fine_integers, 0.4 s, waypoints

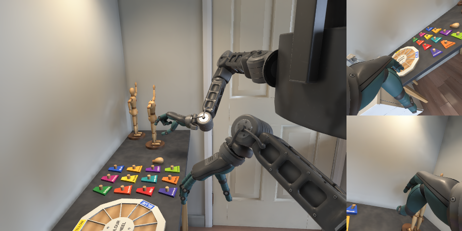R 393 -530 157, 71 -33 -62, 41 -51 75, 28, tips 15 17 124, 15 76 125, 6 44 75, -10 40 66. L 389 0 136, 0 -2 -100, -90 43 -1, 96, tips 15 12 123, 21 -106 124, 4 -106 125, -13 -107 122. Camera 607 481 524, -26 -92 -28, -96 28 -5
39270,-52981,15659,21492,9562,7489,2780,1482,1734,12413,1484,7646,12506,616,4381,7457,-1003,4043,6558,38944,27,13567,16659,-26440,282,9600,1502,1196,12309,2112,-10565,12424,396,-10619,12530,-1256,-10691,12154

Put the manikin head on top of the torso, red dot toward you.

40132,-49707,12982,24491,4829,9034,2774,1495,1736,12418,1478,7652,12504,636,4385,7393,-1001,4043,6568,38938,18,13568,16649,-26438,288,9600,1502,1196,12309,2112,-10563,12425,396,-10617,12530,-1257,-10691,12153
